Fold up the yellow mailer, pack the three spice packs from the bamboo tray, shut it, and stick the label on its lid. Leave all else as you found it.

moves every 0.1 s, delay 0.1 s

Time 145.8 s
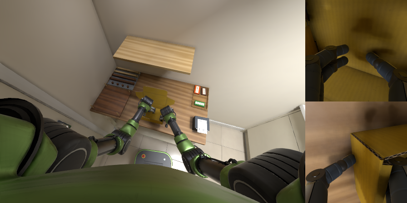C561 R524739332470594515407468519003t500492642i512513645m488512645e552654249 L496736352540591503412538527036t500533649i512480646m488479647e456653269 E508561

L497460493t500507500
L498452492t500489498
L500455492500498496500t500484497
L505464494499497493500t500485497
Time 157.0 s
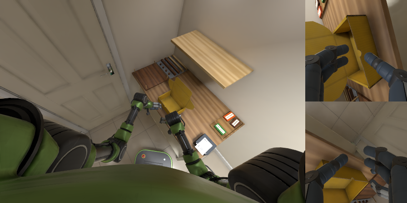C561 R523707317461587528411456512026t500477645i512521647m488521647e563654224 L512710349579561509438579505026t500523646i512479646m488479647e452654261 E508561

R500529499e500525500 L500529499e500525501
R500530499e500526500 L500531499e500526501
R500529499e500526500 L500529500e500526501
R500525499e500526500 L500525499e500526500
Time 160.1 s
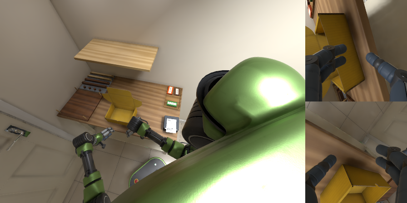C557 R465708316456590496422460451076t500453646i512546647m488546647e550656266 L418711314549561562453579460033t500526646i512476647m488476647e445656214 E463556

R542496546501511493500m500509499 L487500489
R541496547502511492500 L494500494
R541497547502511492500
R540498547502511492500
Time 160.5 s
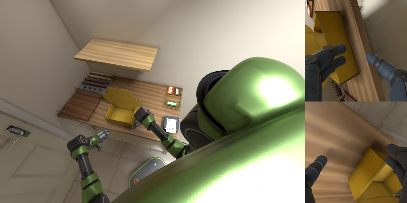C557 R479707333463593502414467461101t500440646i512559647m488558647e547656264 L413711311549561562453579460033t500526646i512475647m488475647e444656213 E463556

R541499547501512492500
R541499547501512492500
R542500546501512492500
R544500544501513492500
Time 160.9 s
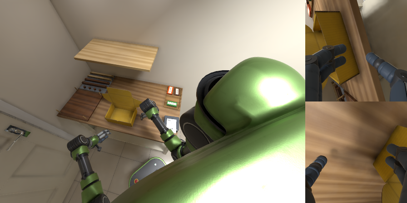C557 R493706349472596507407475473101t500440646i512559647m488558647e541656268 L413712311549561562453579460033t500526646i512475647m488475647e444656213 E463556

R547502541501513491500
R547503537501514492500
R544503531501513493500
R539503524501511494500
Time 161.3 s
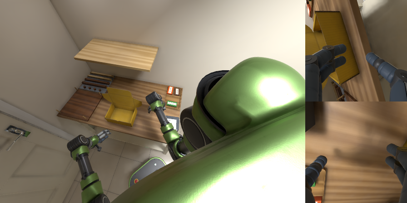C557 R508707363482598511402484488101t500440646i512559647m488558647e536657275 L413712311549561562453579460033t500526646i512475647m488475647e444656213 E463556

R530503516500508495500
R523502511500506496500
R517501508500505497500
R516501507500505497500
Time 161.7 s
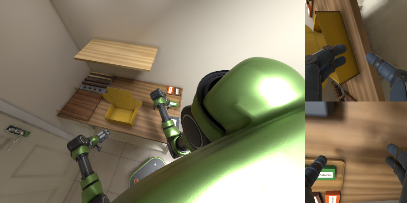C557 R518709370489599513401489497101t500440646i512559647m488558647e535656280 L413712311549561562453579460033t500526646i512475647m488475647e444656213 E463556

R515501506500505498500
R516501506500505498500
R516501506500504498500
R515501506501504498500
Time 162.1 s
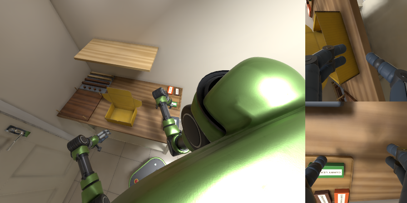C557 R524709372492599513400491503101t500440646i512559647m488558647e534656282 L413712311549561562453579460033t500526646i512475647m488475647e444656213 E463556

R515502506500504498500
R516502506500505498500
R516501506500505497500
R516501506500504497500
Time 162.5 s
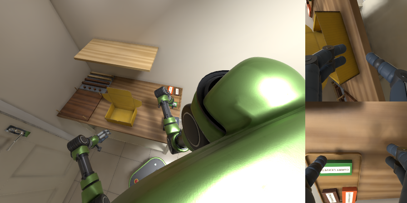C557 R529710375495599513401494508101t500440646i512559647m488558647e534656284 L413712311549561562453579460033t500526646i512475647m488475647e444656213 E463556

R515501506500504498500
R515501506500504498500
R516501506500505498500
R516502505500504498500
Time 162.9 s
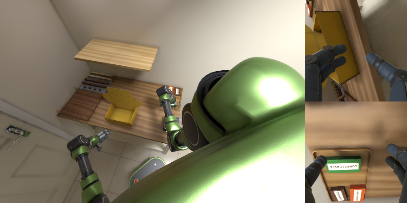C557 R534710377498599513401496513101t500440646i512559647m488558647e534656287 L413712311549561562453579460033t500526646i512475647m488475647e444656213 E463556

R516501505500504498500
R516501505500504498500
R515501505500504498500
R513501505501504498500
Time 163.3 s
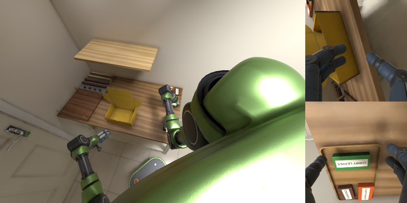C557 R540711379501599513402499518101t500440646i512559647m488558647e534655289 L413712311549561562453579460033t500526646i512475647m488475647e444656213 E463556

R509500503
hold
hold
hold
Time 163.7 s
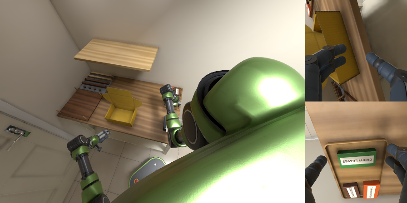C557 R543712381503599514402500521101t500440646i512559647m488558647e535655291 L413712311549561562453579460033t500526646i512475647m488475647e444656213 E463556

hold
R500500499
R502502504t500502500i500499500m500498500
R504507514500501500500t500507501i500496501m500495501
R507512523t500502500i500499500m500498500
R508516527t500499500m500501500
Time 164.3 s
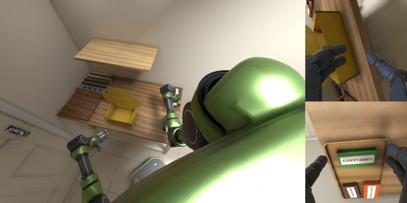C557 R543713382503599514402500521098t500442646i512558647m488557647e535655293 L413712311549561562453579460033t500526646i512475647m488475647e444656213 E463556

R507518523500501500500i500501499
R505519515
R502518506
R501516501
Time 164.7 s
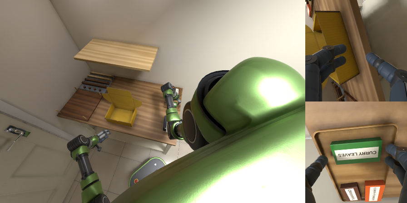C557 R545719390503599513403500522099t500441646i512557647m488557647e534652301 L413712311549561562453578460033t500526646i512475647m488475647e444656213 E463556

R500511499
R500506498
hold
hold
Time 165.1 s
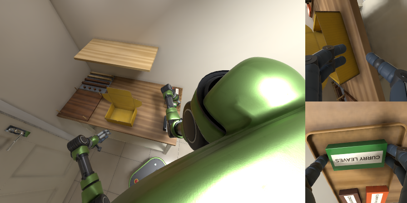C557 R545723391503599514403500523099t500441646i512558647m488558647e534652303 L413711311549561562453579460033t500526646i512475647m488475647e444656213 E463556

hold
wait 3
R500498498
R500497497
hold
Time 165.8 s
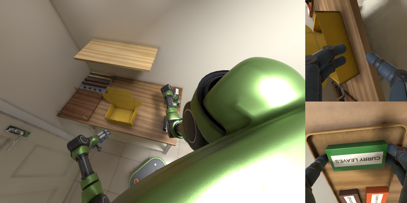C557 R545723391503599514403500523099t500441646i512558647m488558647e534652303 L413712311549561562453579460033t500526646i512475647m488475647e444656213 E463556

hold
R500499498
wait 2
Rt500502500i500496500m500497500
Rt500504500i500495500m500495500
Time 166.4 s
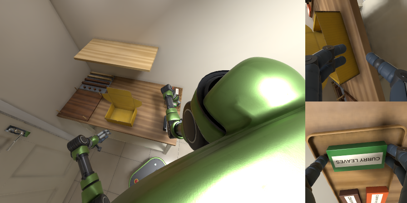C557 R545723390503599514403500523099t500441646i512558647m488558647e534652302 L413712311549561562453579460033t500526646i512475647m488475647e444656213 E463556

Ri500495500
Rt500504500i500495500m500495500
Rt500499500i500499500m500499500
Rt500503500i500497500m500497500
Rt500507501i500495501m500495501
Rt500511501i500493501m500493501
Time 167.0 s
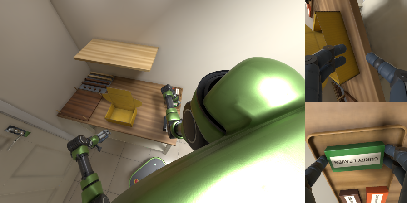C557 R545723390503599514403500523091t500445646i512553646m488553647e534652302 L413712311549561562453579460033t500526646i512475647m488475647e444656213 E463556

hold
Ri500492500m500492500
Rt500509500
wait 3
R500490499
R500481499
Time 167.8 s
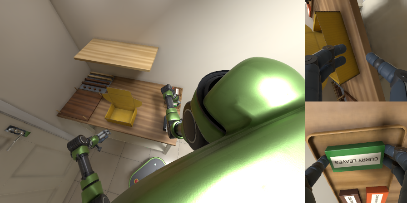C557 R545723390503599514403500523090t500446646i512552646m488552647e534652302 L413712311549561562453579460033t500526646i512475647m488475647e444656213 E463556

R498470497500499500500
R492464494501498500500
R477467484502494500500
R461474473503490500500
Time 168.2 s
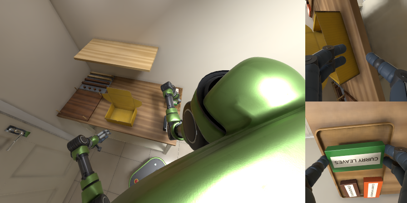C557 R544713389503599514402500521090t500446646i512552646m488552647e534653300 L413712311549561562453579460033t500526646i512475647m488475647e444656213 E463556

R449481465504487500500
R444484462505486501500
R443486461505486501500
R443487461505487501500
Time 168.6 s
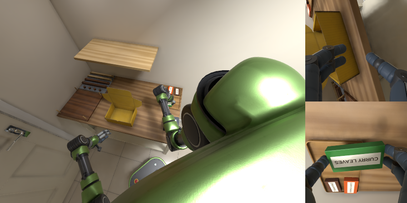C557 R527707379501598520400499507090t500446646i512552646m488552647e533656288 L413712311549561562453579460033t500526646i512475647m488475647e444656213 E463556

R443488461505487502500
R442488462505487502500
R441488463504487502500
R440488465504488502500
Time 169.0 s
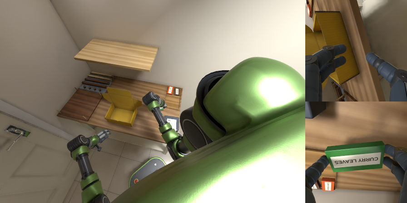C557 R508702366496597525400498491090t500446646i512552646m488552647e535657276 L413712311549561562453579460033t500526646i512475647m488475647e444656213 E463556

R439488468504488502500
R438487471504489502500
R436487476504489502500
R434488481503490502500
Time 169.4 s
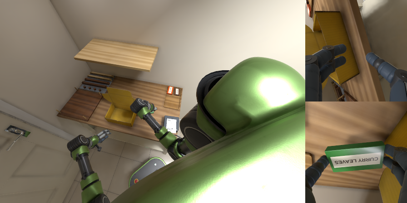C557 R487698355491595529403498477090t500446646i512552646m488552647e536657274 L413712311549561562453579460033t500526646i512475647m488475647e444656213 E463556

R432489488503491502500
R432491495502492501500
R431495503502494499500
R432499509501496497500
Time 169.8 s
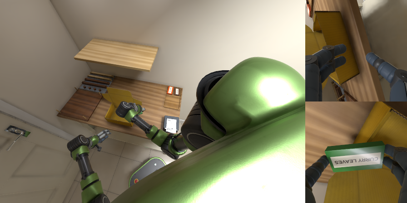C557 R464695351487594532406498467090t500446646i512552646m488552647e528656280 L413712311549561562453579460033t500526646i512475647m488475647e444656213 E463556

R433505513499499495500
R437508514497501494500
R446510513497503493500
R457508511497504493500
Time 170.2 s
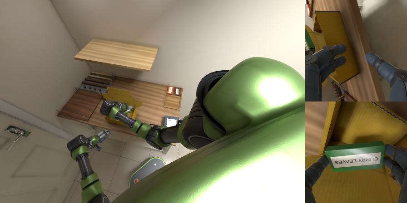C557 R441697355493595530406504466090t500446646i512552646m488552647e507650290 L414712311549561562453579460033t500526646i512475647m488475647e445656213 E463556

R474505507 L501499499
hold
R498500500499501500500
hold
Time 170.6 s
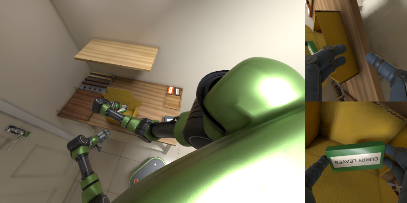C557 R433699357499596529405508469090t500446646i512552646m488552647e494642296 L414712310549561562453579460033t500526646i512475647m488475647e445656213 E463556

hold
hold
R501511500497500501500
R501523500494500502500
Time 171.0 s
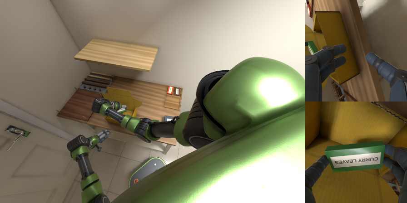C557 R432699357499596528405508470090t500446646i512552646m488552647e493642296 L414712311549561562453579460033t500526646i512475647m488475647e445656213 E463556

R502533501492500502500
R502537501491500502500
R502536500493500502500
R501533500494500502500
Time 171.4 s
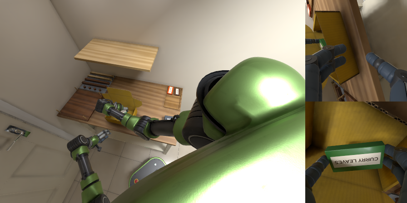C557 R432710357497598519405503469090t500446646i512552646m488552647e491641299 L414712311549561562453579460033t500526646i512475647m488475647e445656213 E463556

R501529500496500502500
R501525500497499501500
R501519499498499501500
R501514499
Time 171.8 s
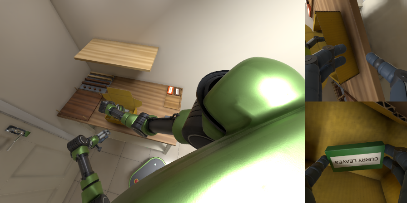C557 R432722357496599514405501469090t500446646i512552646m488552647e488637302 L414712311549561562453579460033t500526646i512475647m488475647e445656213 E463556

R501507499
hold
hold
hold
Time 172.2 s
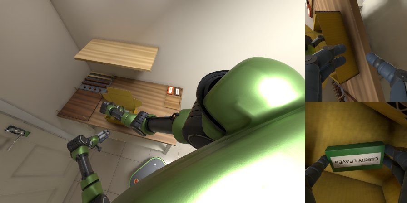C557 R432724357496599513405500469090t500446646i512552646m488552647e487637303 L414712311549561562453579460033t500526646i512475647m488475647e445656213 E463556

hold
hold
hold
R502500500
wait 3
Rt500507500i500494500m500495500
Rt500502500i500498500m500498500
R501499500t500499500i500501500m500501500
Rt500498500i500502500m500502500
Rt500497500i500503500m500503500
Rt500496500i500504500m500504500
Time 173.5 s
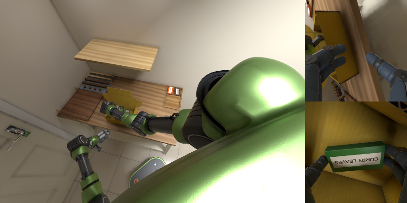C557 R433724358496599513405500469098t500441645i512556646m488556646e488637303 L414712311549561562453579460033t500526646i512475647m488475647e445656213 E463556

hold
Rt500499500i500503500
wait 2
R501498499
R501489499
R501478499502500500500
R501464499504500499500
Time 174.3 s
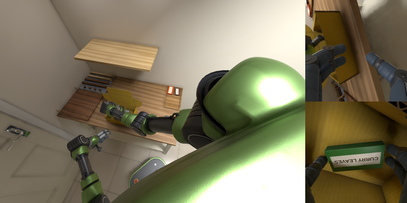C557 R433722358495599513405500469100t500441645i512558646m488558646e489638302 L414712311549561562453579460033t500526646i512475647m488475647e445656213 E463556

R501455498507501498500
R502449497510501498500
R503450497512502499500
R508461498512505504500
